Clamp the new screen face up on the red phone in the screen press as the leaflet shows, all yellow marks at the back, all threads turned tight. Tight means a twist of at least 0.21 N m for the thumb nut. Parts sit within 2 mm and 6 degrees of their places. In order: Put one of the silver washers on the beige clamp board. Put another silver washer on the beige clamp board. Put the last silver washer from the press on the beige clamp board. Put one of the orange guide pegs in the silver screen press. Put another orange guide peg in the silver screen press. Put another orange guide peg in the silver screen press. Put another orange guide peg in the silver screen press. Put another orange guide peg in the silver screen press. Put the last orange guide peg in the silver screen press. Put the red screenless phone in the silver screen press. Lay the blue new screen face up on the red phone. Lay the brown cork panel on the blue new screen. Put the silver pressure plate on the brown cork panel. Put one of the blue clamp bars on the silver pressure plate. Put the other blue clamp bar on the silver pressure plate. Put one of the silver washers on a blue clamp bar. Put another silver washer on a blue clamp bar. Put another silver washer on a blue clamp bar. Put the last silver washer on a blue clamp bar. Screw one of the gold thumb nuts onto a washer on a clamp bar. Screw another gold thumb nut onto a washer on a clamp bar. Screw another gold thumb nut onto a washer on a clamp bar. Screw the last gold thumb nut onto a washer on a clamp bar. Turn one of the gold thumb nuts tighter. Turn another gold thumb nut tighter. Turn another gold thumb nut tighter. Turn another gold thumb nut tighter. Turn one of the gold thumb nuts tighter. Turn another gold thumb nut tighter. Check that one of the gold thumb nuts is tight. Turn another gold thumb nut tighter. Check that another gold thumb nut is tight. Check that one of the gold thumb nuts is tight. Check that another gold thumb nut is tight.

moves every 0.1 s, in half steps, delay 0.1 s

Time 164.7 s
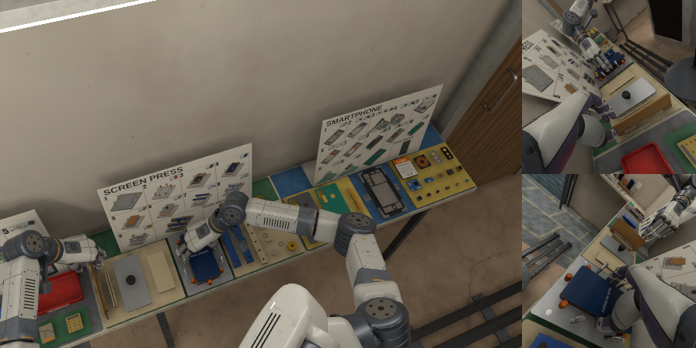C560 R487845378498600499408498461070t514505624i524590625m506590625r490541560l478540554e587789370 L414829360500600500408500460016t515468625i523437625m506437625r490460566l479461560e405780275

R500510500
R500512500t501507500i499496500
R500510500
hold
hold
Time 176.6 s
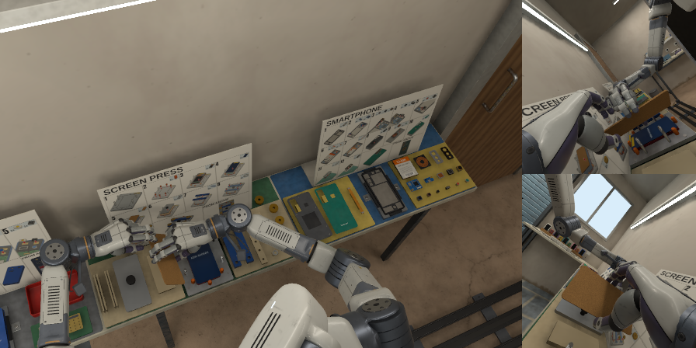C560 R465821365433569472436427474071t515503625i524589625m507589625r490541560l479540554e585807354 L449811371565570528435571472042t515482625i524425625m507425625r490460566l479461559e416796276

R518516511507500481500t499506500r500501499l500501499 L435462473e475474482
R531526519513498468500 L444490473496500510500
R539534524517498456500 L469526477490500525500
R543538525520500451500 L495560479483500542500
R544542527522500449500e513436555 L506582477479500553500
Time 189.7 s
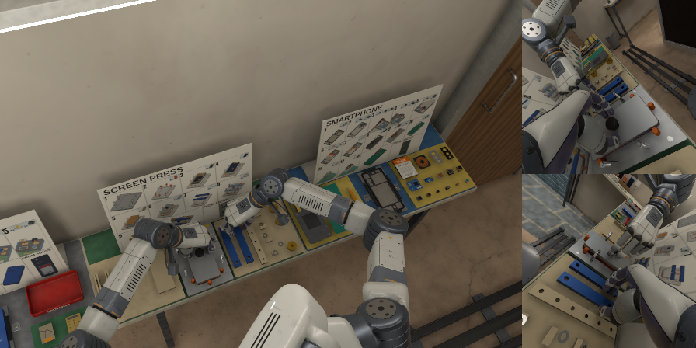C560 R514846398498600499408498461025t515527624i524566626m506567625r490540566l478539559e605783370 L486840377503600502408503461038t514480624i524427625m507426625r490460566l479461559e428797296

R500524500
R500514500
R500508500
hold
Rm500502501
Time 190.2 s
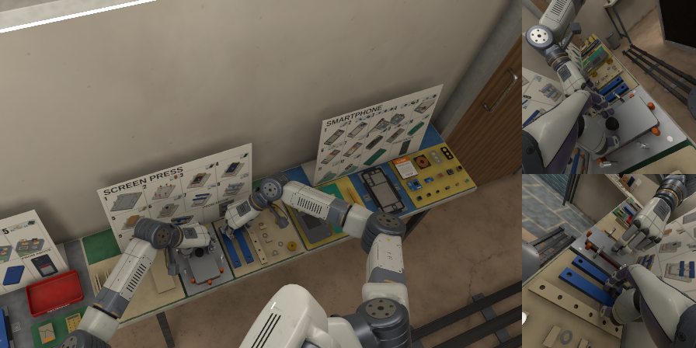C560 R514848398498600499408498461024t515527624i524566626m506565624r490540566l478539559e604785370 L486840377503600502408503461038t514480624i524427625m507426625r490460566l479461559e428797296

Rm500503501
Rm500504501
Rt500505500i500494500m500502501
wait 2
Rt501507498i499495498m500498499r500500499
Rt502520493i498489496m500492497r500500497l501501498
Rt503532486i497483493m499487494
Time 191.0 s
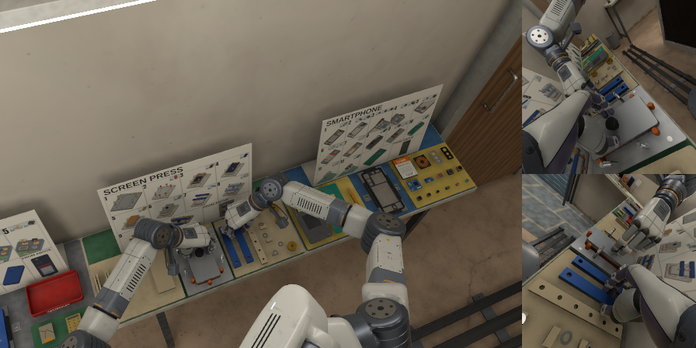C560 R514849398498600499408498461018t515531624i523563625m506563624r490540565l479539559e604785370 L486840377503600502408504461038t514480624i524427625m507426625r490460566l479461559e428797296

Ri498483493m499487495r500500497l501501497
Rt504532486i498482493m499487495r500500497
Rr500500497l500500498
Rt504531487r500500497l500500498
Rt503528488i497484494m500489495r500500497l500500498
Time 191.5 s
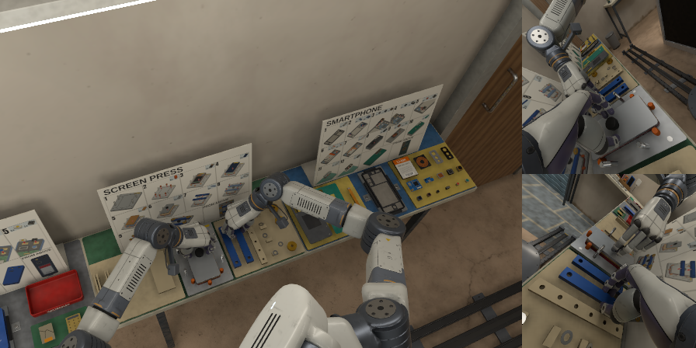C560 R514849398498600499408498461016t515531624i524562625m506562624r490540561l479540555e604785370 L486840377503600502408504461038t514480624i524427625m507426625r490460566l479461559e428797296

Rt503525490i497486495m500491496l500501498
R500494498t502523491m500492497r500501497l500501498 L500492500
R500482498t502522492i498487496l500501498 L500480500
R498458500l500501498e508476511 L487468492500498500500
R496432497r500501499 L465464480500496502500
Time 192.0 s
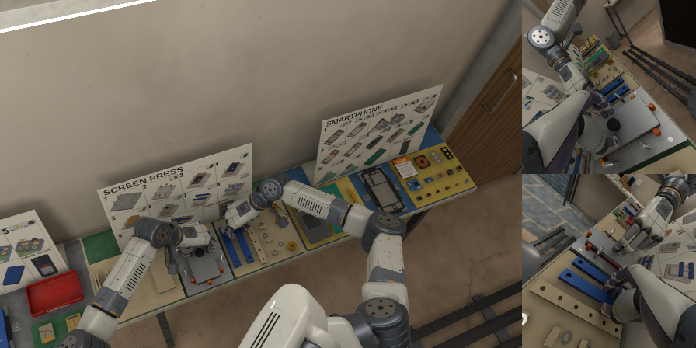C560 R514846398498600499408498461017t515531624i524563626m507563624r490541557l478541552e605783370 L485837377503600502408504461038t514480624i524427625m507426625r490460566l479461559e427796296

R493430491500510500500t502521493i498487496m499492497 L437466464498492502500
R487446480498526500500t502520493i498488496r499501499 L415472450498490502500
R484468475498540500500r499501499 L402476442498488502500
R482482475500550500500 L398478441500488502500e438468419
R484490473500554500500r500501500 L398476443500488502500
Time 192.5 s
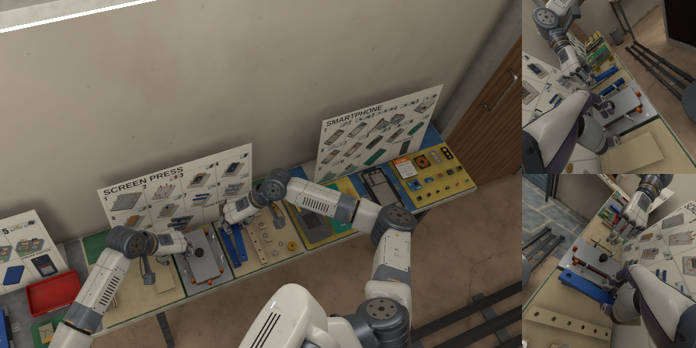C560 R511834394498600500402498483017t515531624i523562626m506563624r490542556l478542551e611779371 L466830366501600501411502454038t514480624i524427625m507426625r490460566l479461559e414791281

R482494471500556500500t503521493 L398476441498488502500
R481494469500554500500 L407478447498490502500
R479496468500554500500 L420482453498492502500
R479496468498556500500 L439488466498494502500
R478496470498556500500 L461492478498496500500
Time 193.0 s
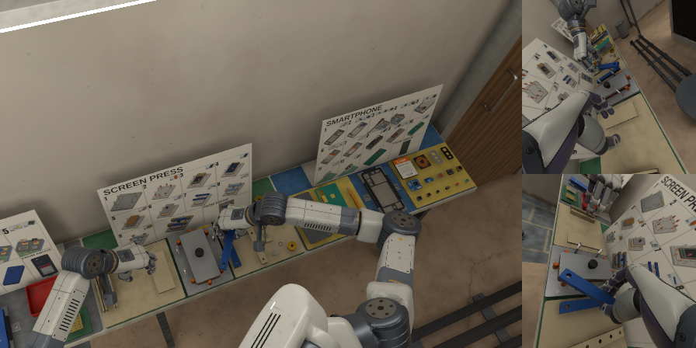C560 R507833386499600500404499528017t515531624i523562626m506563624r490543556l478542551e613782368 L445825353500600500415500447038t514480624i524427625m507426625r490460566l479461559e405782264

R478496470500556500500 L478496488
R478496470500556500500 L487498494500498500500
R477496468500556500500 L492498497
R477494468500556500500
R479496468502556500500
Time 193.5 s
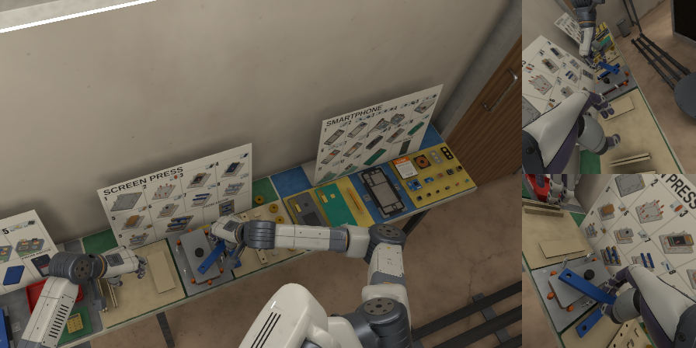C560 R502832379499600500427499568017t515531624i523562626m506563624r490543556l478542551e604793364 L441825351500600500416500445038t514480624i524427625m507426625r490460566l479461559e404781261

R479496468502556500500 L500500500
R480496471500550500500
R484498475500542500500e441528487
R488502484500530498500
R493508491500518498500
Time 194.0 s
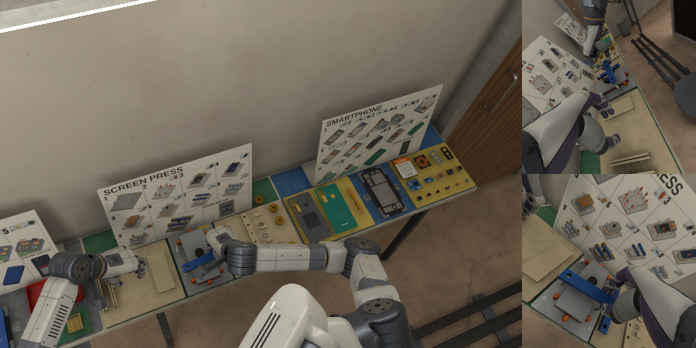C560 R498831373498600502458498591017t515531624i523562626m506563624r490543556l478542551e590802359 L441825351500600500416500445038t514480624i524427625m507426625r490460566l479461559e403781261

R497508495
R498510498
hold
hold
hold
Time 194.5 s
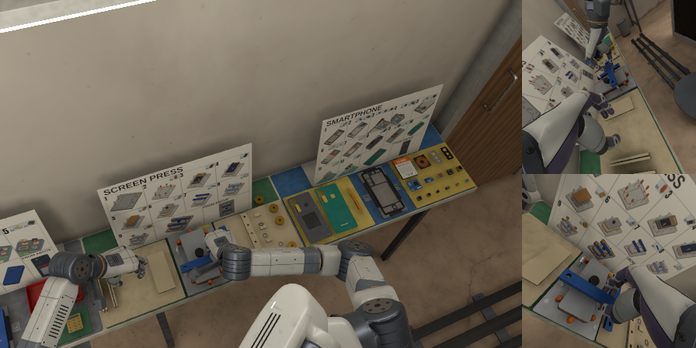C560 R497833372499600502461498592017t515531624i523562626m506563624r490543556l478542551e589803358 L441825351500600500416500445038t514480624i524427625m507426625r490460566l479461559e403781261

R500500500
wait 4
R500500500500502500500
R498502500
R498506498
R500510498t502521493
R500512500
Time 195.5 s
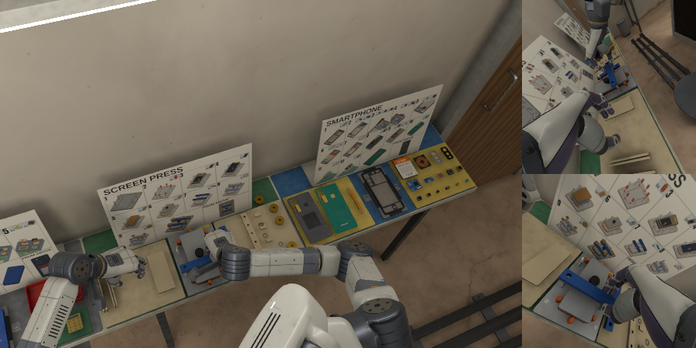C560 R497834372499600502461498592017t515531624i523562626m506563624r490543556l478542551e589803358 L441825351500600500416500445038t514480624i524427625m507426625r490460566l479461559e403781261

R500512500
R500512500
R500510500
R500506500
R500502500
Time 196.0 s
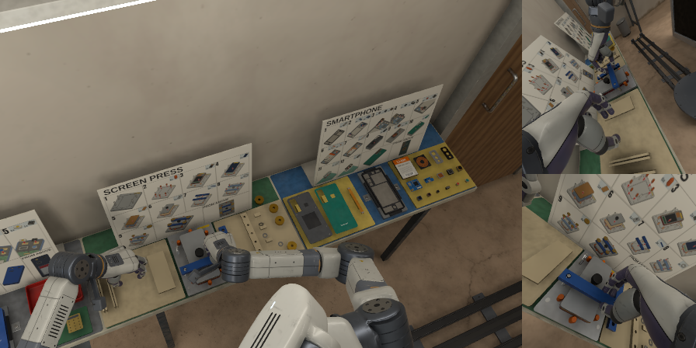C560 R497837372499600502461498592017t515531624i523562626m506563624r490543556l478542551e589804357 L441825351500600500416500445038t514480624i524427625m507426625r490460566l479461559e403781261

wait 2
R500500500
R502502500499500504500
R502506502499500506500
R502510502499500506500
R502512500
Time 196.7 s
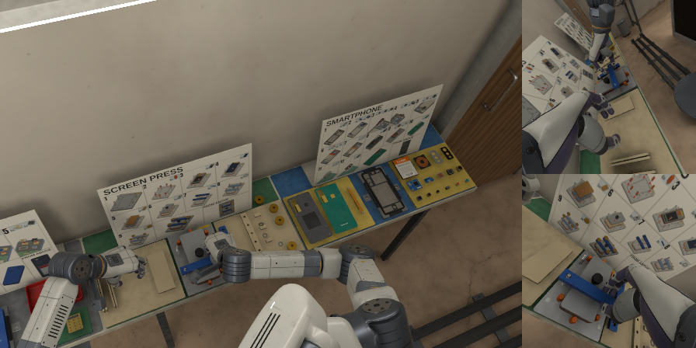C560 R497838372497600501461498592017t515531624i523562626m506563624r490543556l478542551e591804356 L441825351500600500416500445038t514480624i524427625m507426625r490460566l479461559e403781261

R500512500
R500512500
R500512500
R500512500
R500510500t502520493m500493498
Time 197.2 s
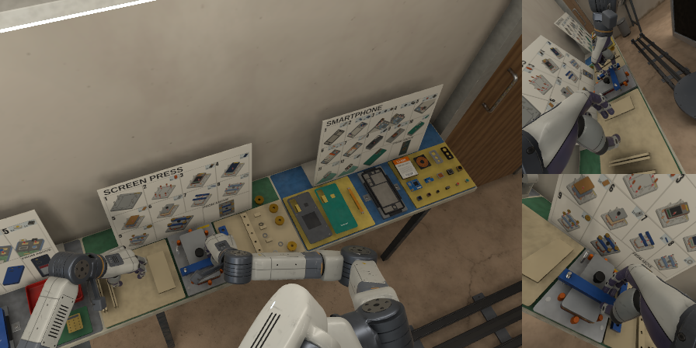C560 R497841372496600501461497592017t515531624i523562626m506563624r490543556l478542551e592805355 L441825351500600500416500445038t514480624i524427625m507426625r490460566l479461559e403781261

R500508500
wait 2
Rt502518494i499489497m500494498
Rt501508498i500495499m500497499
Rt500499500i500501500m500501500
Rt500497500i499503500m500503500
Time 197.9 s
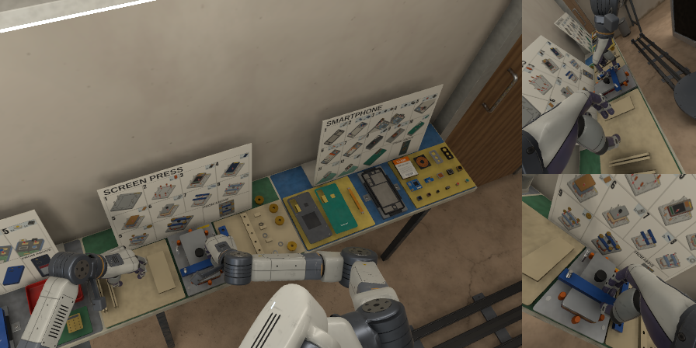C560 R497842372496600501461497592018t515530624i524563626m506563624r490543556l478542551e592805355 L442825351500600500416500445038t514480624i524427625m507426625r490460566l479461559e403781261

Rt500497500i499504500m500504500
hold
Ri500503500m499500500r500499501l500499501
Rt500499500i501501499m500499500r500499504l500500503
Rm500500501l500499504
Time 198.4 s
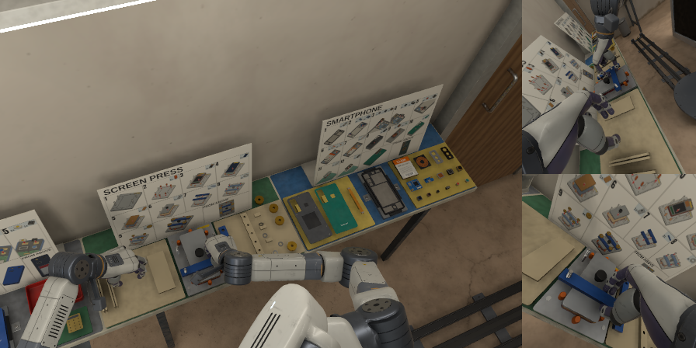C560 R497842372496600501461497592025t515527624i523568626m506567624r490542557l478541552e592805355 L441825351500600500416500445038t514480624i524427625m507426625r490460566l479461559e403781261

Rr500499507l501497504
R500498500l501498504
Rr500499505l501499504
Rr500500502
Rr500500501
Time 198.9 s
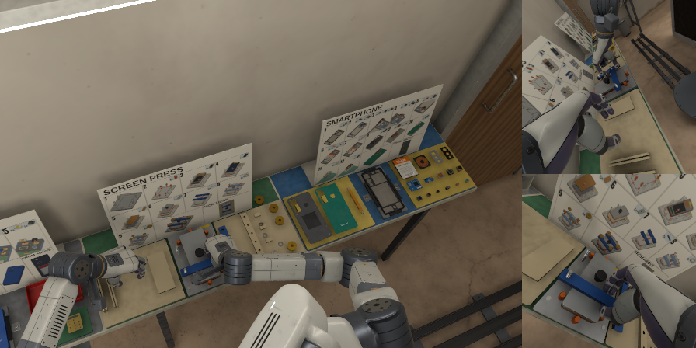C560 R497842372496600501461497592026t515527624i524567625m506567625r490540566l479539559e592805355 L441825351500600500416500445038t514480624i524427625m507426625r490460566l479461559e403781261

Rl500500501
hold
R500496500 L509502506t501496500i500504500m500505500
R500484500 L535508520500502500500
R508474503500494500500e508484515 L563514538502506500500t500496500i500505500m500505500
R528472515500474498500 L588518555504508503500t500496500m500503500
R552474529500454498500 L599520563504508503500t500499500i499500500m500501500
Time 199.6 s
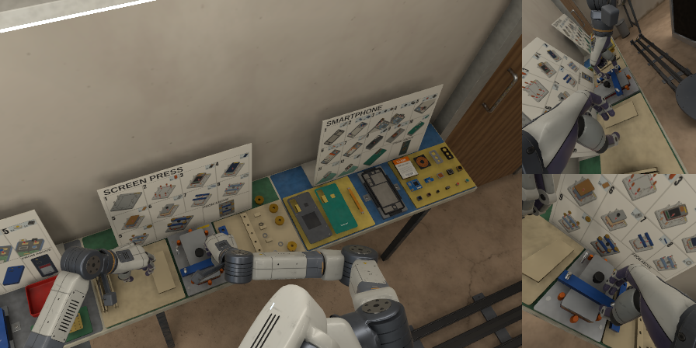C560 R499838373497600501456497590026t515527624i524567625m506567625r490540566l478539560e594803358 L451827358500600501415500448028t515476624i524432625m506432625r490460566l479461559e407785270

R575474538500436498500 L609520564504508501500t501492498i499504499m500505498r500500499l500500499
R585470540498426498500 L606520562504508501500t500499500i500501500m500501500r500500501l501500500
R589468541498420498500 L606520562506508501500t500492499i500504500m500504499r500500499l500500499
R585466540500420498500 L602520561506508501500t499503501i500499501m500498501
R586468544500422500500 L601520563504508501500t500502501r500500501l500500501
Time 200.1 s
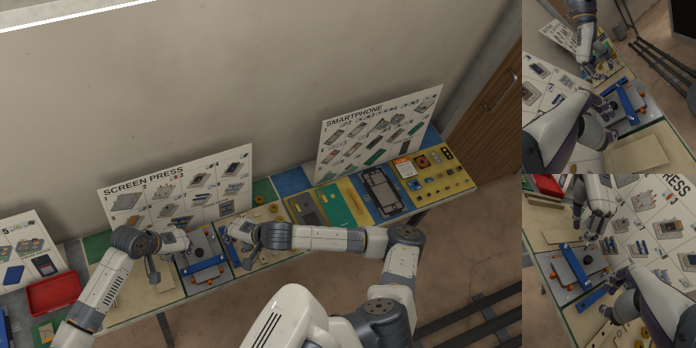C560 R518831382500600500413500550026t515527624i524567625m506567625r490540566l478539560e622782363 L476832373499600504411501454019t515469623i523435625m506436625r490460565l479461559e420793290

R582468544500426500500e570398505 L601520563504508503500r500500501l500500501
R573472540498434500500e548418504 L602522561504508503500
R560476532500446500500 L600520559506508501500
R541484521500462500500 L589522553506508501500
R526490512500476500500 L572522544
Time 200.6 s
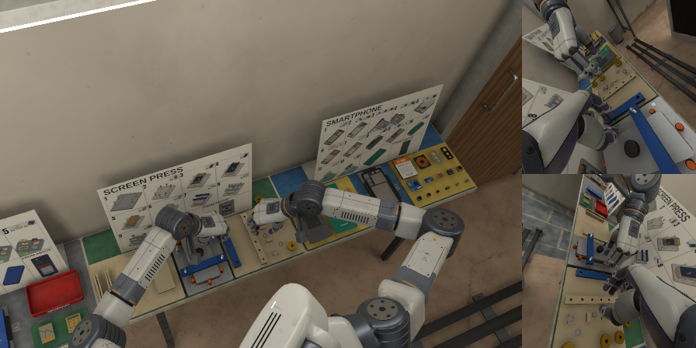C560 R534825390500600501400500502026t515527624i524567625m506567625r490540566l478539560e634765363 L500837388498600507408501460025t515473624i523434626m506433625r490460566l478461560e438796307

R513494506498486500500 L543524525502504500500
R507496505498492500500 L518522511
L502518502
L500512500
hold
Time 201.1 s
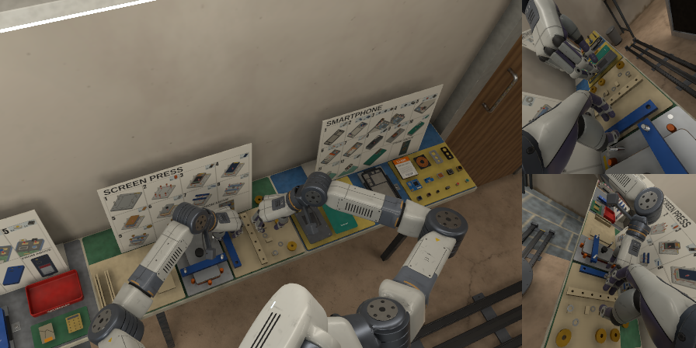C560 R536824392500600500400500495026t515527624i524567625m506567625r490540566l478539560e634765363 L506842392498600508408501462025t515473624i523434626m506433625r490460566l478461560e444796310

hold
hold
hold
hold
L500512500
L500526500
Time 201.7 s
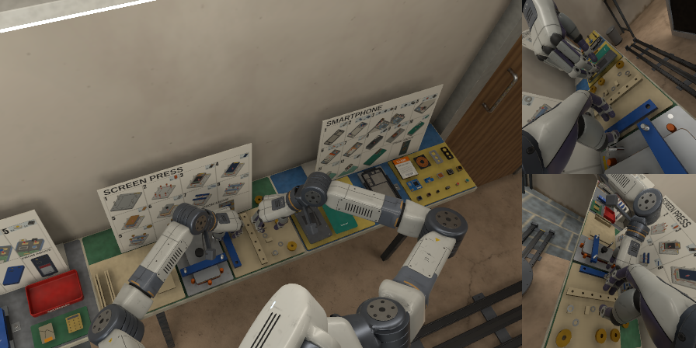C560 R536824391500600500400500495026t515527624i524567625m506567625r490540566l478539560e634765363 L506842392498600508408501462025t515473624i523434626m506433625r490460566l478461560e444797310

L502534500500498498500
L502530500
L504520501
L508512501
L508508503
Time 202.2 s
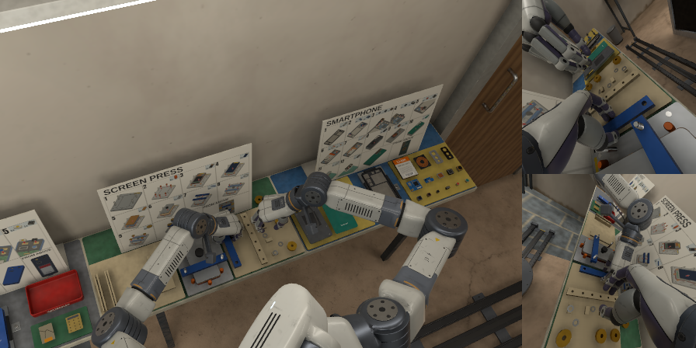C560 R536824391500600500400500495026t515527624i524567625m506567625r490540566l478539560e634765363 L507848392499600508408502461025t515473625i523434626m506433625r490460566l478461560e446799309

L506506503
hold
L502500500
hold
Li501499500
hold
Lt500498500i501502500m500502500
Li500505500m500505500
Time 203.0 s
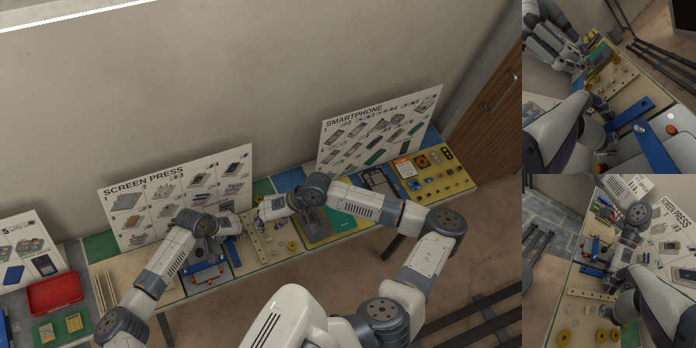C560 R536824391500600500400500495026t515527624i524567625m506567625r490540566l478539560e634765363 L507849392499600508408502461025t515474625i524434626m506434625r490460566l478461560e447799310

Lm500505500
Lt501490498i499503499m500502499
Lr500500498l501500498
Lt501489498i499503499m500502499
Lr500499498l500500498
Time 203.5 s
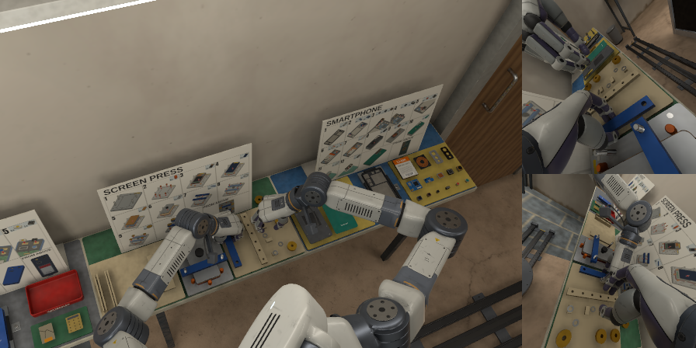C560 R536824391500600500400500495026t515527624i524567625m506567625r490540566l478539560e634765363 L507849392499600508408502461020t515472625i523438625m507437625r490460565l479461558e447799310

Lr500499498
Lt501489497l500499499
Lt501487497i500503499m499503499r500500498l501499499
L502496500i500504499l501499498
L504484501t501486497r500500498
L502466500t501486496i499506498m500505498e487486506
L496442499t501486496i499507498m500507498r500499498l500500499
